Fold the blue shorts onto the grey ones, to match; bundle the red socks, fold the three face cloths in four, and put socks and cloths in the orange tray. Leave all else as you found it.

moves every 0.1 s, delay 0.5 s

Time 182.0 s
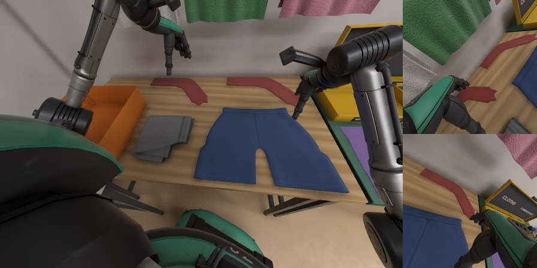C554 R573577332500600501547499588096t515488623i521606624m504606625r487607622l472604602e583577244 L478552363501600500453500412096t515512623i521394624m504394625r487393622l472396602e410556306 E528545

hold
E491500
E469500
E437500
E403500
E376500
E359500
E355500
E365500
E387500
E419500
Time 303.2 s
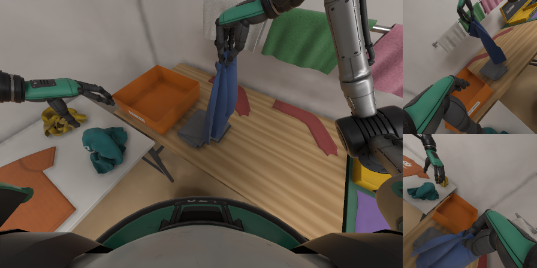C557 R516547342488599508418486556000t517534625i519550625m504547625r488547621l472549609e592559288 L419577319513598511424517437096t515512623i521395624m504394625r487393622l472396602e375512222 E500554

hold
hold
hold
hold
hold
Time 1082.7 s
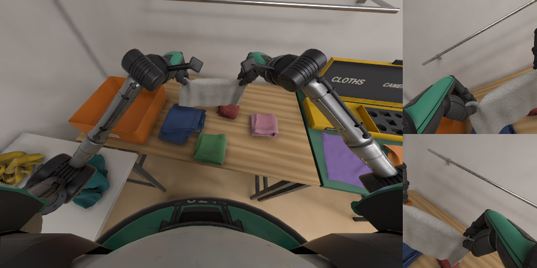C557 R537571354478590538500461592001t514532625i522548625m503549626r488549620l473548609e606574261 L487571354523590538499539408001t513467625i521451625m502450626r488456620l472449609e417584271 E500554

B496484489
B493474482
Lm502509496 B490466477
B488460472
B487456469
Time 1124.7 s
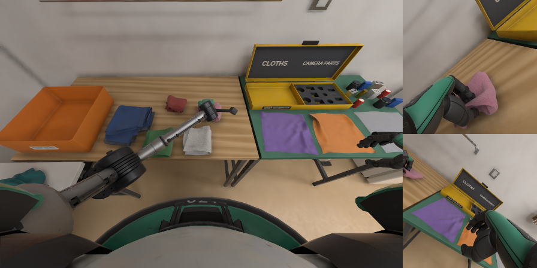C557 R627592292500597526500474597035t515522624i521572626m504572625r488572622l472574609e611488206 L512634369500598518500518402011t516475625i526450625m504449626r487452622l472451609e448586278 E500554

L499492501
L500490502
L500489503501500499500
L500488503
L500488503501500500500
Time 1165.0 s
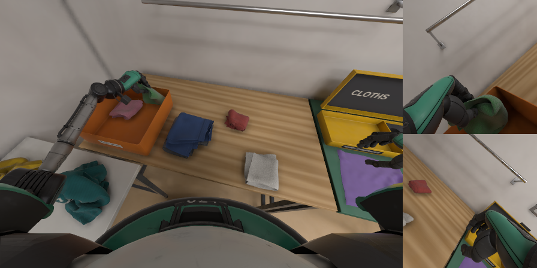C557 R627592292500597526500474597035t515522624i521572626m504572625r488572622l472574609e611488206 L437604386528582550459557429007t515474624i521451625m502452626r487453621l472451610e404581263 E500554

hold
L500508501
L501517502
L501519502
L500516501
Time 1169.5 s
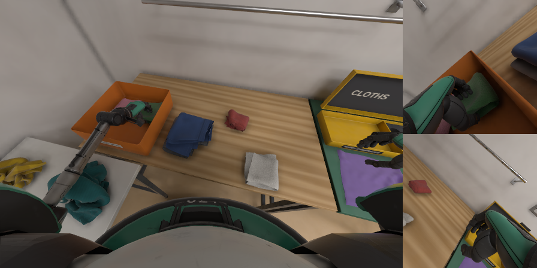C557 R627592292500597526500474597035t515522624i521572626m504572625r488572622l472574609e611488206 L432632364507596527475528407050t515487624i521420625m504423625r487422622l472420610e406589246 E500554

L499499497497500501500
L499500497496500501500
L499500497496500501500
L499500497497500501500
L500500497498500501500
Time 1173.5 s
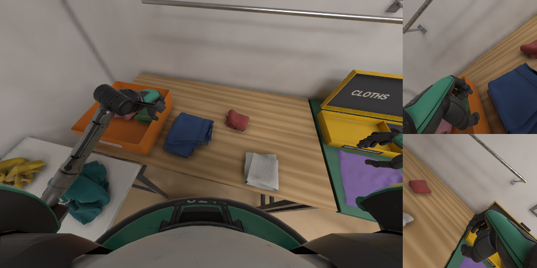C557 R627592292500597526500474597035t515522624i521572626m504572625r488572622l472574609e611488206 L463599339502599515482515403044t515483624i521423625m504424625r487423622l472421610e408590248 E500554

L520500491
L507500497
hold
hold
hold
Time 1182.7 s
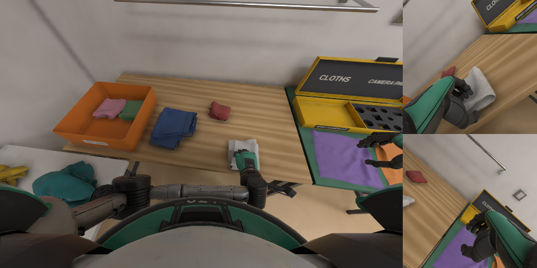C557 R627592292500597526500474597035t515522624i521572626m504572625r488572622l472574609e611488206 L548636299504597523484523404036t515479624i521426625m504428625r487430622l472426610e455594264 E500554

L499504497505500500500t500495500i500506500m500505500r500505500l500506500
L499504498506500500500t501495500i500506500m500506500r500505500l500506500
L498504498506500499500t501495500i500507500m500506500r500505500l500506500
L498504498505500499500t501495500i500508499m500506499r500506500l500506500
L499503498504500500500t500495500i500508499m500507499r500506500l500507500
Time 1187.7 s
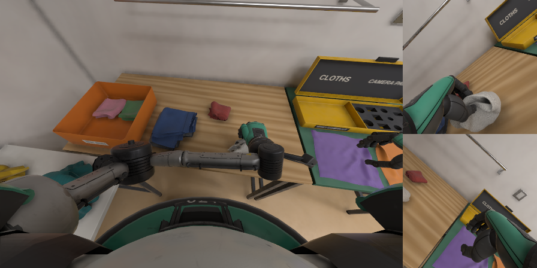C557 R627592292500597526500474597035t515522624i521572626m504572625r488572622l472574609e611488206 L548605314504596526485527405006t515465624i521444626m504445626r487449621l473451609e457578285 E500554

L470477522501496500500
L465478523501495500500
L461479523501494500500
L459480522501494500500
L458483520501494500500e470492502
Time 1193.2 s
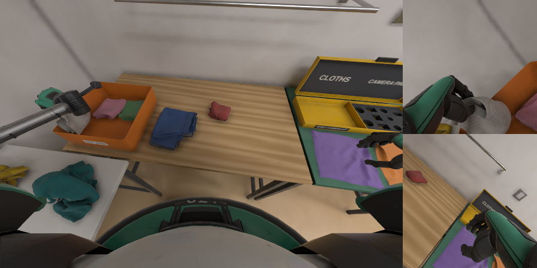C557 R627592292500597526500474597035t515522624i521572626m504572625r488572622l472574609e611488206 L361601349449583522576556467005t510465624i521445626m504444626r487447623l473451609e379552251 E500554

hold
hold
hold
hold
L501503499
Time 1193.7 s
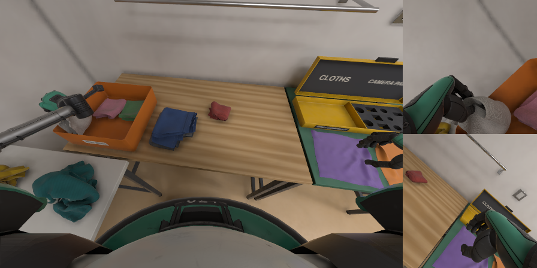C557 R627592292500597526500474597035t515522624i521572626m504572625r488572622l472574609e611488206 L360602349448583522576556468005t510465624i521445626m504444626r487447623l473451609e379552252 E500554

L501507499
L502509499500499500500
L502509500500498500500
L504508500499498499500
L507507499499498498500
L509507498499497498500
L510507498499497497500
L511507499499497497500
L510507499499497497500
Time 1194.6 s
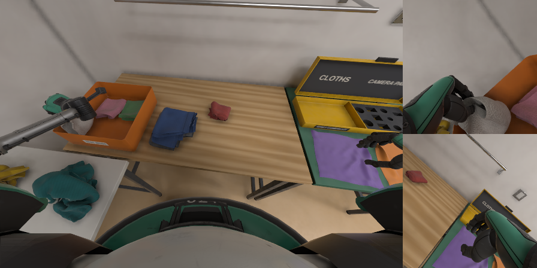C557 R627592292500597526500474597035t515522624i521572626m504572625r488572622l472574609e611488206 L361606349448583521577556469005t510465624i521445626m504444626r487447623l473451609e380555253 E500554

L510508499499497498500
L510508499500497498500
L510509498500497498500
L509509498499498498500
L509509499499498498500
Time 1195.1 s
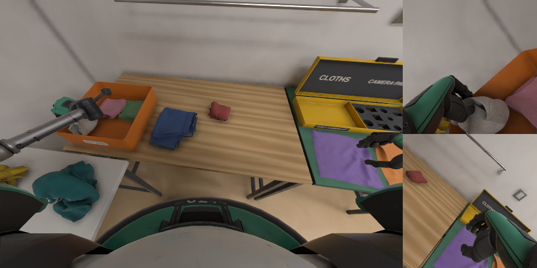C557 R627592292500597526500474597035t515522624i521572626m504572625r488572622l472574609e611488206 L366610348451586517581551472005t510465624i521446626m504444626r487447622l473451609e382558255 E500554

L509509499499497498500
L509509499500497498500
L509509499500498497500
L508510498499498497500
L508511499499497498500t508472489e505504506
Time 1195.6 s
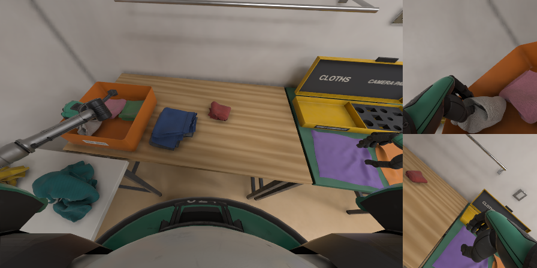C557 R627592292500597526500474597035t515522624i521572626m504572625r488572622l472574609e611488206 L371615347454588513584548475005t510465624i521446626m504444626r487447622l473451609e385562257 E500554

L509511499500497498500
L508510499500498498500
L508511499499498497500i499516493
L507511499499497497500m500510496
L507510499500497498500
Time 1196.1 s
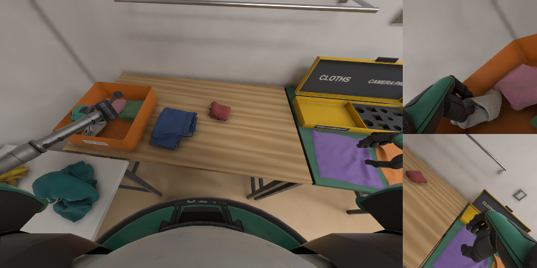C557 R627592292500597526500474597035t515522624i521572626m504572625r488572622l472574609e611488206 L376621346458590510587544478005t510465624i521446626m504444626r487447622l473451609e388565259 E500554

L507509499500498498500
L505508499500498498500
L505508499500498498500
L505508499499498498500
L504507499
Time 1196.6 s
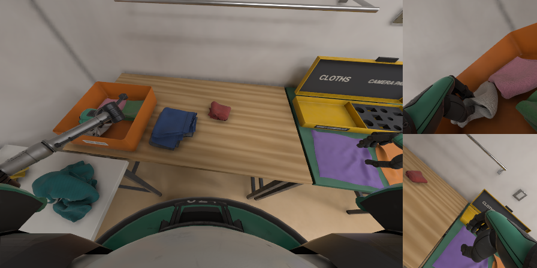C557 R627592292500597526500474597035t515522624i521572626m504572625r488572622l472574609e611488206 L380626345461592508590540482005t510465624i523447626m504445626r487447622l473451609e391568261 E500554

L502504500500499499500
hold
hold
L501500500500500499500i496515494l499500500
L502499500500500497500t506482494i497506497m501501498r500497499l497493501
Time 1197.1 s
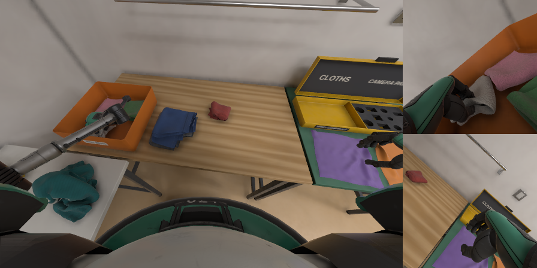C557 R627592292500597526500474597035t515522624i521572626m504572625r488572622l472574609e611488206 L383631345464593505592536485005t510466624i523447626m503445626r487447622l473451609e393570262 E500554

L502499500499500496500t505503499i499488500m501487499r500489500l497481502
L502499500499500496500t505518500i501477500m501478500r500477500l500471500
L502499500500500497500t505522500i500480499m500481499l501478499
L502499499500500497500t502520501i500481499m500485500r500488499
L502500499500499496500t500508500i500492499m500494499r500492499l501493499
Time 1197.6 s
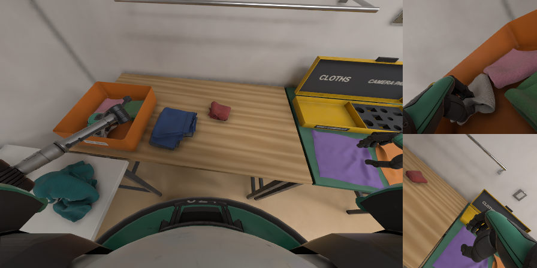C557 R627592292500597526500474597035t515522624i521572626m504572625r488572622l472574609e611488206 L384632345466594506593534485005t510466624i520446626m503445626r488447622l472450610e393570262 E500554

L502500500499499496500i500497500m500498500
L502499500499500497500r500496500
L502499500499500497500t500499500
L502499499500500496500
L503500499500500496500
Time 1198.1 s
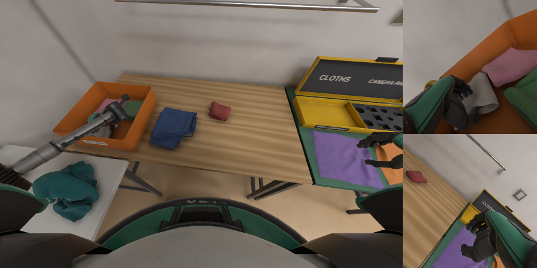C557 R627592292500597526500474597035t515522624i521572626m504572625r488572622l472574609e611488206 L386632345473596505595528485051t515487625i521420625m504421625r487424621l472421610e392570261 E500554

L503500499499500496500
L503500500499500496500
L502499500500500497500
L502499499500500497500
L503499499499500497500
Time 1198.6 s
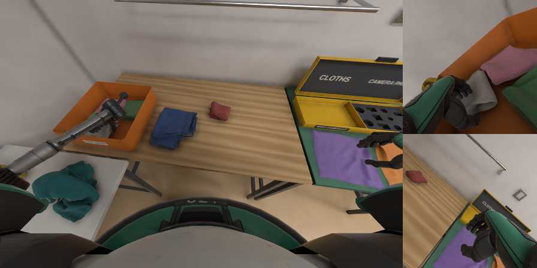C557 R627592292500597526500474597035t515522624i521572626m504572625r488572622l472574609e611488206 L387631344479598504597521485050t515486624i521421625m504421625r487420621l472418609e392569261 E500554

L503499500499500498500
L503497500500500498500
L503496499500500498500
L503493499
L502490500
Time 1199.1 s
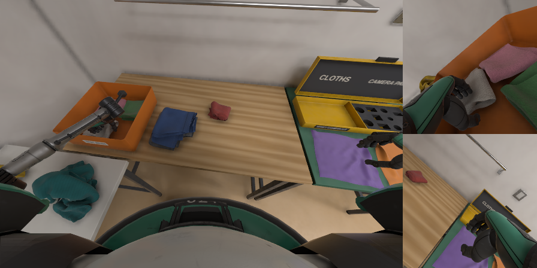C557 R627592292500597526500474597035t515522624i521572626m504572625r488572622l472574609e611488206 L389631344485599502598515485050t515486624i521421625m504421625r487420621l472418609e391569260 E500554

L502488500
L502486500
L502484500500501499500
L502482500e494491501
L501480500500501500500
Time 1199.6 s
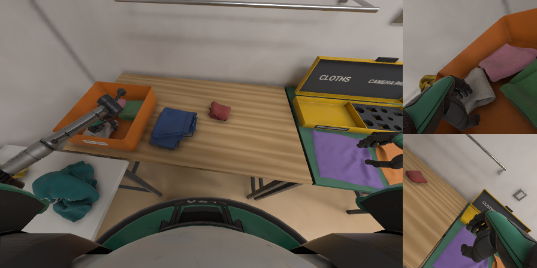C557 R627592292500597526500474597035t515522624i521572626m504572625r488572622l472574609e611488206 L390628344487599502598513485050t515486624i521421625m504421625r487420621l472418609e390568260 E500554

L501476501500502501500
L501474502
L501475502500501501500
L501483501500501501500
hold
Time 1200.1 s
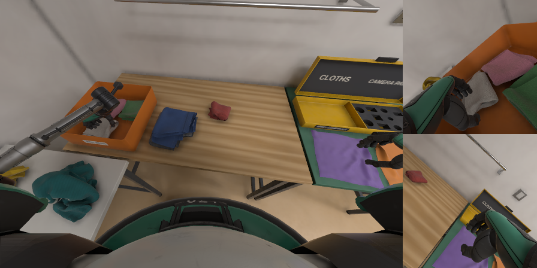C557 R627592292500597526500474597035t515522624i521572626m504572625r488572622l472574609e611488206 L391619344488599503598512484050t515486624i521421625m504421625r487420621l472418609e388564260 E500554

hold
hold
hold
L506489501500504500500t500503500i500497500m500497500r500497500l500497500
L512479502500508500500t500508500i500492500m500491500r500492500l500492499
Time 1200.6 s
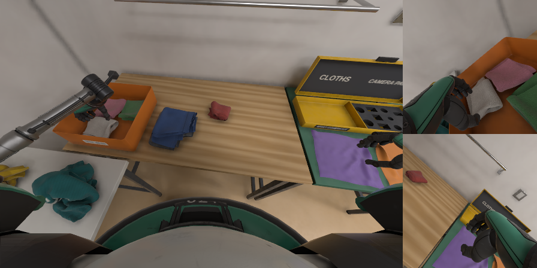C557 R627592292500597526500474597035t515522624i521572626m504572625r488572622l472574609e611488206 L392610344486599503597514481050t515486624i521421625m504421625r487420621l472418609e386562260 E500554

L516475503500510500500t500514500i500486500m500486500r500486500l501491499
L518478503500510500500t500517500i500484500m500483500r500485500l501489497
L520482504499510500500t500518499i500486500m500483500r500483500l500489495
L521488504499511500500t500514499i500490500m500486500r500486500l499488494
L524493505500511500500i500493499
L527497505500512500500i500495499e503500505
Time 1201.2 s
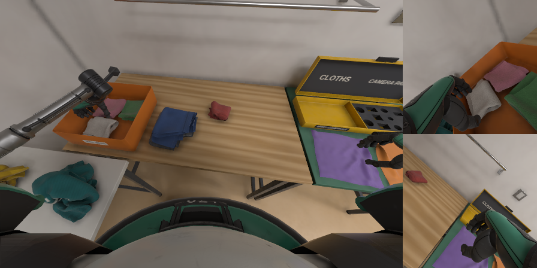C557 R627592292500597526500474597035t515522624i521572626m504572625r488572622l472574609e611488206 L396603345487599504595514472064t515493625i521413625m504413625r487413622l472411609e386560260 E500554

L532499506500513499500
L535498507500514499500
L538499508500514499500
L540499509500514499500
L542499510500515500500
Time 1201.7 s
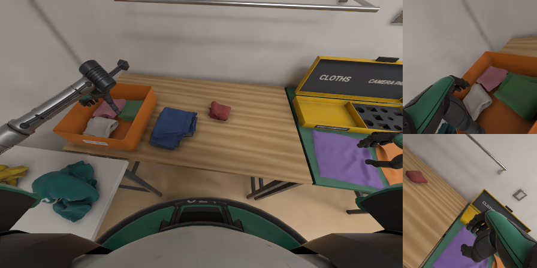C557 R627592292500597526500474597035t515522624i521572626m504572625r488572622l472574609e611488206 L408597347487599506587514454096t515511623i521396625m504394625r487393622l472398604e387560263 E500554

L543499510499515500500e515505516
L545500510499515499500e516504517
L545499510500515499500
L545500510500515499500
L544500510500514499500
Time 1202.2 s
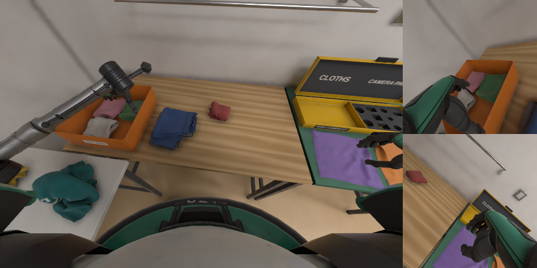C557 R627592292500597526500474597035t515522624i521572626m504572625r488572622l472574609e611488206 L429597352490599509572513432096t515512623i521395624m504394625r487393622l472397603e392564269 E500554

L543500510499514499500
L542499509499514499500
L540499509500513499500e518500515
L537500508500512499500e517499514
L534500508500511499500e517499512
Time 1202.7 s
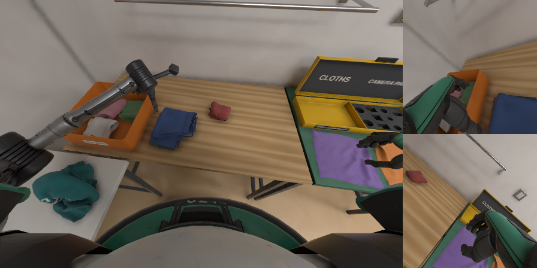C557 R627592292500597526500474597035t515522624i521572626m504572625r488572622l472574609e611488206 L453597357493599510552512415096t515512623i521395624m504394625r487393622l472397603e402567278 E500554

L533501507499511499500
L533503507499511500500
L532505507500511500500
L532505507500511499500
L531507506499510499500
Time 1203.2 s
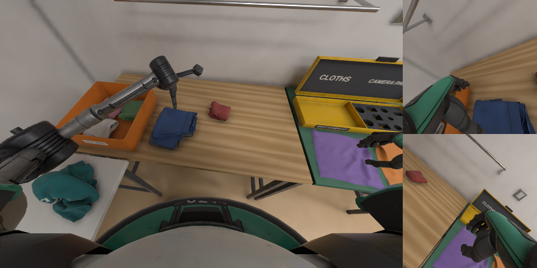C557 R627592292500597526500474597035t515522624i521572626m504572625r488572622l472574609e611488206 L473596362497599510531510405096t515512623i521395625m504394625r487393622l472397603e413567285 E500554

L530508506499510499500
L530509507500510500500
L529511507500509500500
L529512506499509500500e518498506
L528512506499509499500e518497506
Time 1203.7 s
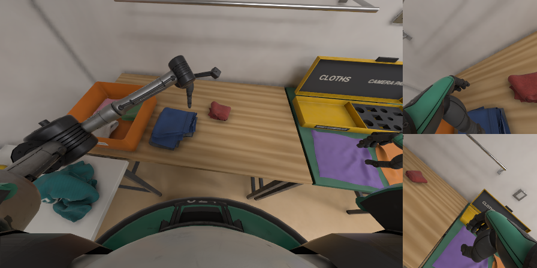C557 R627592292500597526500474597035t515522624i521572626m504572625r488572622l472574609e611488206 L491599365499600508511508401096t515512623i521395625m504394625r487393622l472397603e423567290 E500554

L527513506499509499500
L526514506499508500500
L526515506500508500500
L526515505500508500500
L525516505499508500500
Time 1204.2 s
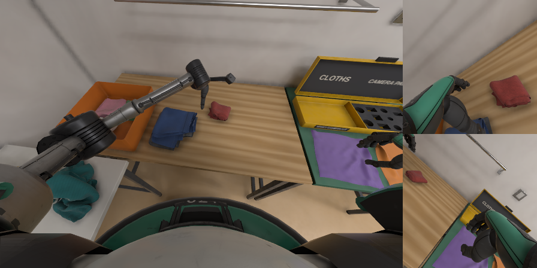C557 R627592292500597526500474597035t515522624i521572626m504572625r488572622l472574609e611488206 L507605369500600506494506400096t515512623i521395625m504394625r487393622l472397603e433567293 E500554

L524516506499507500500
L522516505499506499500
L513510502500504499500
L504503500
hold
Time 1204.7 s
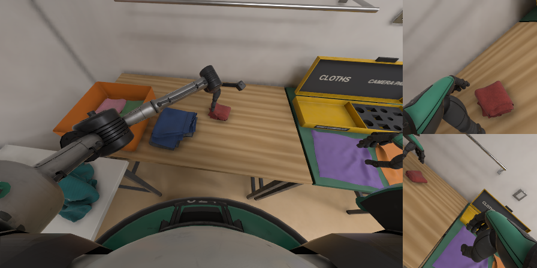C557 R627592292500597526500474597035t515522624i521572626m504572625r488572622l472574609e611488206 L521613371500600504479504402096t515512623i521395625m504394625r487393622l472397603e446567295 E500554

L499500500
hold
hold
hold
hold
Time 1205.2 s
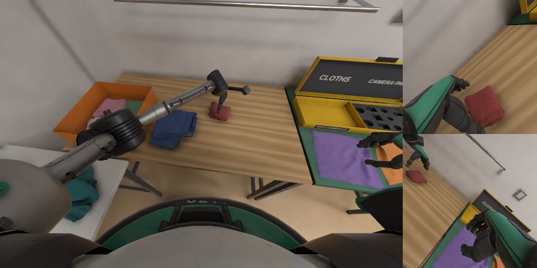C557 R627592292500597526500474597035t515522624i521572626m504572625r488572622l472574609e611488206 L527618373501600503473503404096t515512623i521395625m504394625r487393622l472397603e452566295 E500554

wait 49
L500500500
L501501501500501500500
L501503501
L501504501500501500500
L502505502500502500500
L502505502
L501505502500501500500
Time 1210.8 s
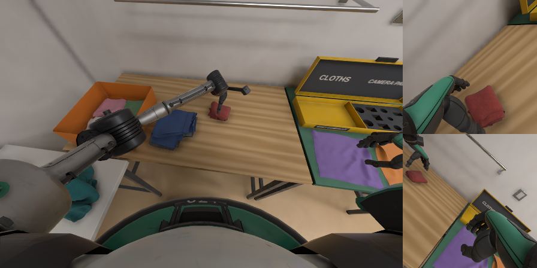C557 R627592292500597526500474597035t515522624i521572626m504572625r488572622l472574609e611488206 L527618373501600503473503404096t515512623i521395625m504394625r487393622l472397603e452566294 E500554

L500506501500501500500
L501506501e502496502
L501505501500501500500e502495503
L500504502500501500500e502496502
L500505501e502498502
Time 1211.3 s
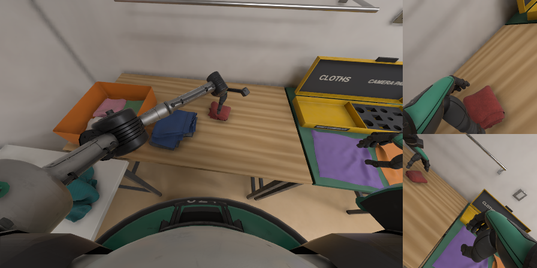C557 R627592292500597526500474597035t515522624i521572626m504572625r488572622l472574609e611488206 L528620374501600503470503405096t515512623i521395625m504394625r487393622l472397603e454566294 E500554

L501505501500501500500e502498502
L501505500e501499501
L500505500e501499501
L499505500e501499500
L499505500e502499500
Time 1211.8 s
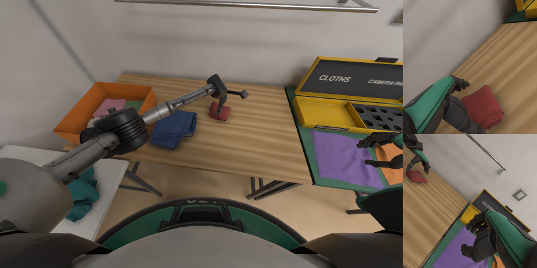C557 R627592292500597526500474597035t515522624i521572626m504572625r488572622l472574609e611488206 L528624374501600503468503405096t515512623i521395625m504394625r487393622l472397603e455565295 E500554

L500506500e502499500
L500506500e502499501
L500505500e501499501
L499505500e501499501
L499506500e502499500
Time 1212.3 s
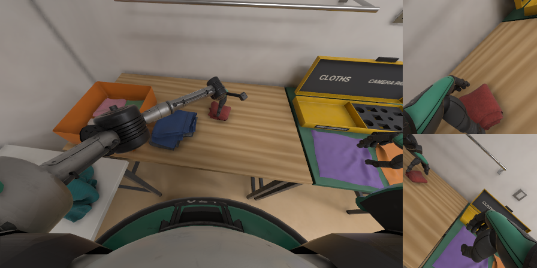C557 R627592292500597526500474597035t515522624i521572626m504572625r488572622l472574609e611488206 L528627375501600503468503405096t515512623i521395625m504394625r487393622l472397603e456564295 E500554

L500506500e502499500
L500505500e503499500
L500505500e502499500
L500505499e502499500
L500506500e503501500
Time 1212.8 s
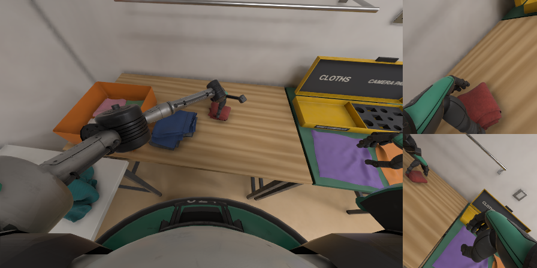C557 R627592292500597526500474597035t515522624i521572626m504572625r488572622l472574609e611488206 L528630375501600503468503405096t515512623i521395625m504394625r487393622l472397603e456563295 E500554

L500505500
L500506500
L500505500
L499506500
L500505500
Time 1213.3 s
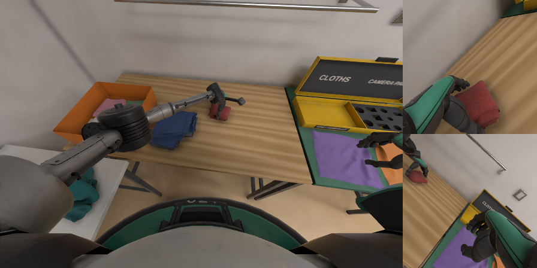C557 R627592292500597526500474597035t515522624i521572626m504572625r488572622l472574609e611488206 L528633375501600503468503405096t515512623i521395625m504394625r487393622l472397603e458563295 E500554

L500505499
hold
hold
hold
hold
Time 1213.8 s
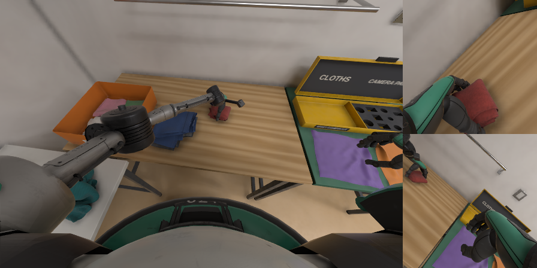C557 R627592292500597526500474597035t515522624i521572626m504572625r488572622l472574609e611488206 L528636375501600503468503405096t515512623i521395625m504394625r487393622l472397603e459564295 E500554

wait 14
L500501500t500496501i500501500m500501500r500501500l500501501
Lt500488502i500507501m500507500r500507500l500506503
L500501500t500483502i500512501m500512500r500512500l500509505
Lt500485501m500512500r500511500
Lt500489500m500512500r500511500l500507503
Lt500490500i500506499m500512500r500512500l500509502
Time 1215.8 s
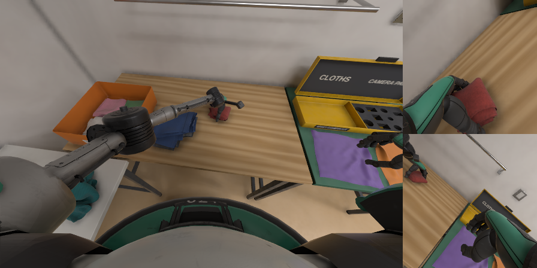C557 R627592292500597526500474597035t515522624i521572626m504572625r488572622l472574609e611488206 L528637374501600503468503405096t515511623i521396625m504394625r487393622l472397603e460564294 E500554

Lt500487500i500509500m500512500r500512500l500512501
Lt500488500i500510500m500512500r500512500l500511500
Lt500490500i500510500m500512500r500512500
Lt500498500i500510500m500505500r500505500l500501499
Lt500498500i500504500m500505500r500505500l500503500
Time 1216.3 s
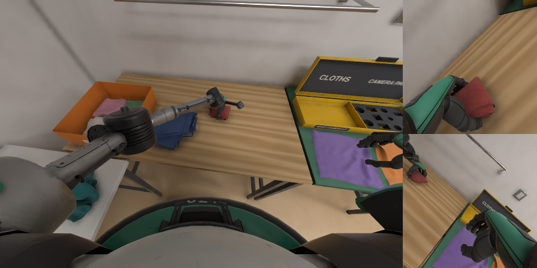C557 R627592292500597526500474597035t515522624i521572626m504572625r488572622l472574609e611488206 L528637374501600503468503405068t515493625i521409626m504411625r487410622l473410609e460564294 E500554

Lt500497500i500506500
Lt500499500i500503500m500501500r500504500l500505500
Lt500494499i500506499m500502499r500506500l500506500
Lt501488498i500507499m500504499r500506500l500507500
Lt501487497i500507498
